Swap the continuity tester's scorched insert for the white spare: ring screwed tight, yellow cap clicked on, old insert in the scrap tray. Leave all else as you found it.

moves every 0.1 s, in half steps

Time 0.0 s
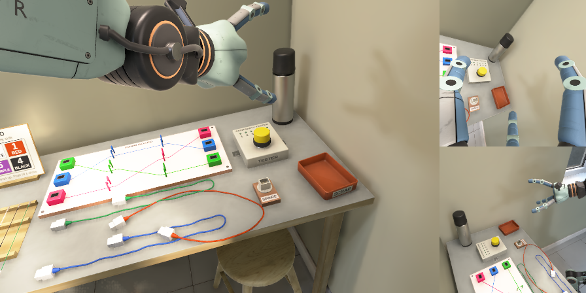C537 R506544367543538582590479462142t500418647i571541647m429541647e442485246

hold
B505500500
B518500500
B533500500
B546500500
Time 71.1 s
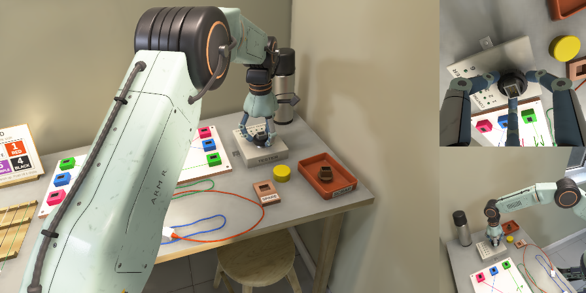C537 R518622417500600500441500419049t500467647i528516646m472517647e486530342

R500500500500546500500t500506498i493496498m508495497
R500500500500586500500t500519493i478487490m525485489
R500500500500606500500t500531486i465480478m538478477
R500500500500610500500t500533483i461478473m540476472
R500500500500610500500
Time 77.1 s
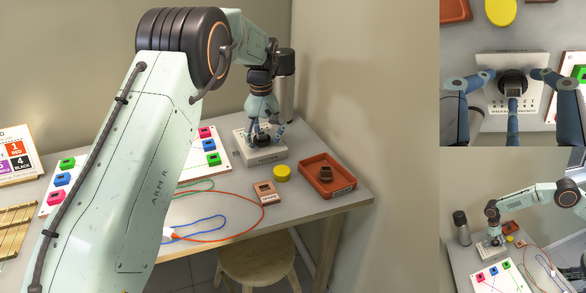C537 R518623417500600500402499520064t500460647i535520646m466520646e487530342

R500500500500390500500
R500500500500392500500
R500500500500390500500
R500500500502398500500t500505500i496498500m504497500
R500500500502434500500
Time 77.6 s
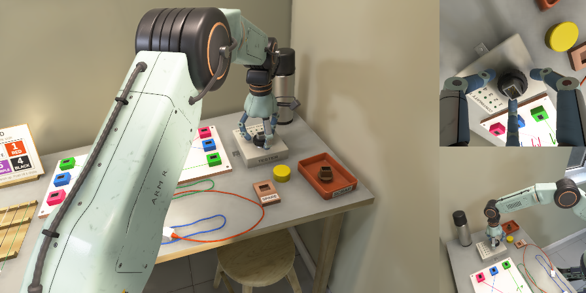C537 R518623417500600500432500427063t500461647i535520646m466520646e486530343

R500498500500474500500t500505500
Rt500505500i496498500m504498500
Rt500505500i496498500m504498500
R500500500500500500500t500505500m504498500
Rt500501500i497498500m504498500
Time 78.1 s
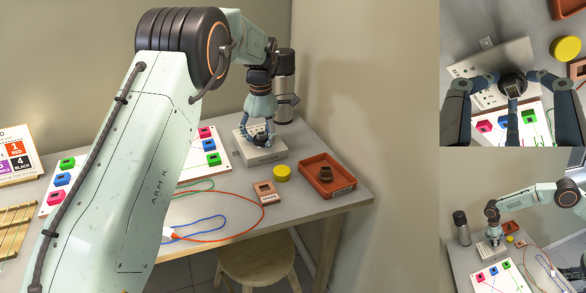C537 R518622417500600500441500419050t500468647i529517646m471517647e486530343

R500500500500508500500i497498501m500501500
R500500500500546500500i499500501
R500502500500588500500t500515495i485492494m516490493
R500502500500608500500t500527488i470484483m531481483
R500500500500610500500t500535481i460478472m540476472
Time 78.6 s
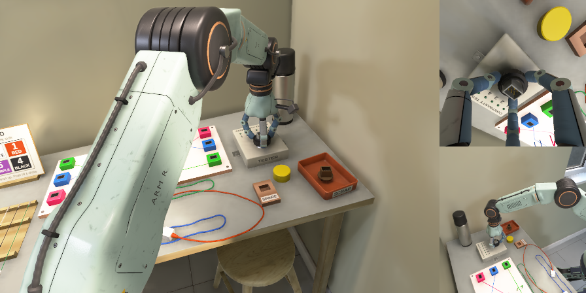C537 R518623417500600500412500452046t500469646i527515646m473516646e486530342

R500500500500610500500t500534482m540477473
R500498500498610500500t500533483i461479474
R498498500498610500500
R498498500500610498500
R498498500500608498500
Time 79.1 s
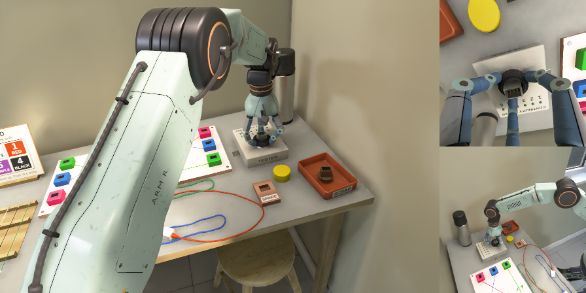C537 R518623417500600500421500561044t500471646i527515646m474516646e486530342

R498498500500608500500
R500498502500610500500
R500498502500612500500
R500498502500610500500
R500498502500610500500
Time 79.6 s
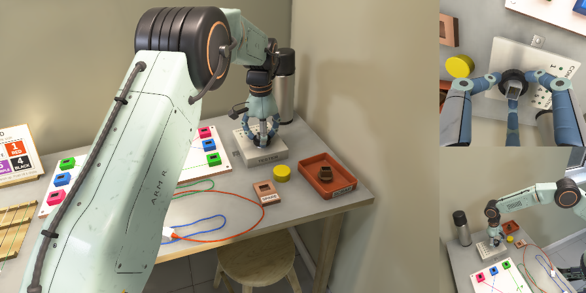C537 R518623417500600500501500600044t500471646i527514646m474515646e486530342

R500498502500610500500
R500498502500612500500
R502498502500610500500
R502498502500610500500i460480473m539478474
R502498502500610500500
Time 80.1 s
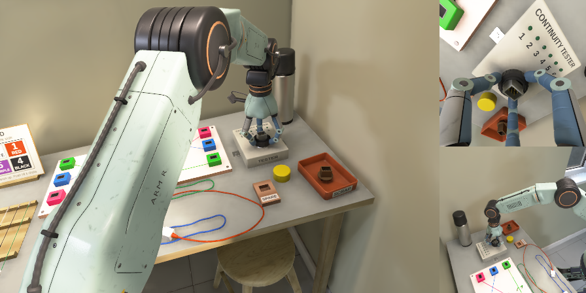C537 R518623417500600500592500540044t500471646i527514646m474515646e486530342

R502498500498610500500
R502498500498612500500
R502498500500610498500
R502498500500608498500
R502500500500610500500
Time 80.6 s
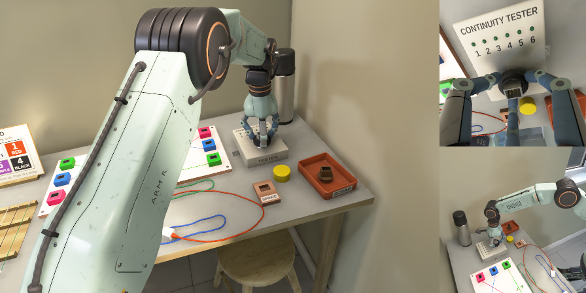C537 R518623417500600500581500441044t500471646i527515646m474516646e486530343

R502498498500610500500
R502498498500612500500
R502500498500610500500
R502498498498602500500t500525489i468484482m531483483
R502498498498564500500t500509497i488494496m512494496
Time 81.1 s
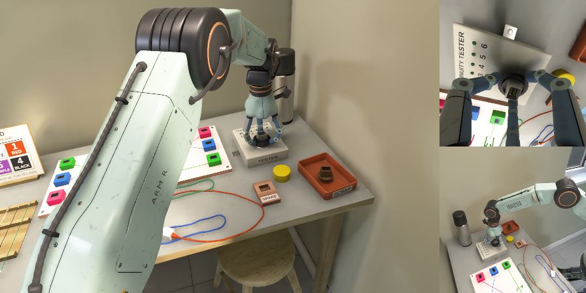C537 R518623418500600500492500400044t500471646i527515646m474516646e487530343

R500498498500522500500t500499500i501500500m499500500
Rt500497500i503501500m498501500
Rt500496500i504503500m496502500
Rt500494500i505504500m494503500
Rt500493500
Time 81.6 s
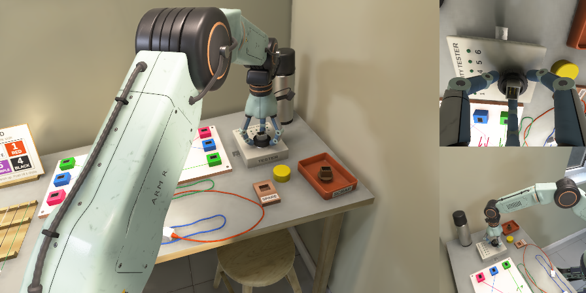C537 R518623417500600500482500402054t500465646i531517646m469518646e487530343

Rt500496500m497502500
R500502500500492500500t500497500i502502500m498501500
R500502500500458500500
R500500500500420500500
R500498500500404500500
